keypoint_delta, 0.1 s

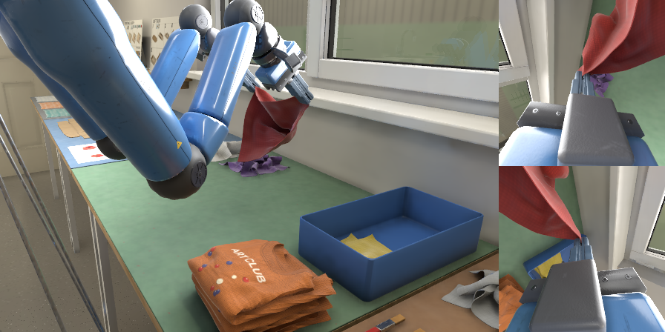R 122 131 878, 59 71 38, 60 -71 38, 2. L 9 131 1054, 60 70 38, -59 71 -39, 2. Base. Camera 1209, 0 32 95, 100 0 0

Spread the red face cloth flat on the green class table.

R499499501497504498503498502 L499505500502499497496506495 B500500500
